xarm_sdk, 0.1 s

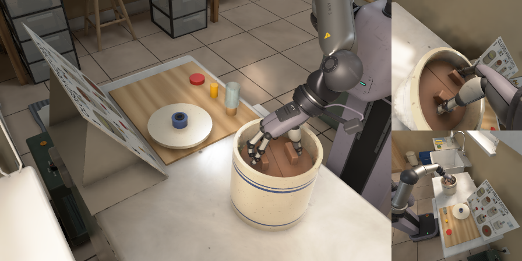R 490 118 143, 0 0 -100, 93 -36 0, 77, tips 13 -8 104, 20 84 106, 5 78 105, -9 34 55. Base. Camera 875 481 684, -36 -64 -68, -86 51 -2
arm.set_servo_cartesian([490.3, 118.1, 143.3, -179.7, 0.1, 68.8])
arm.set_gripper_position(811)
arm.move_thumb(12.5, -8.3, 103.9)
arm.move_index(19.7, 84.3, 105.9)
arm.move_middle(5.3, 78.0, 105.2)
arm.move_ring(-8.6, 33.8, 55.0)
base.move(0.0, 0.0, 0.0)

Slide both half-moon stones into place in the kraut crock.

arm.set_servo_cartesian([490.5, 117.9, 143.2, -179.8, 0.1, 68.8])
arm.set_gripper_position(613)
arm.move_thumb(12.6, 6.7, 106.9)
arm.move_index(19.4, 80.5, 106.8)
arm.move_middle(5.3, 70.5, 105.2)
arm.move_ring(-8.6, 33.8, 52.9)
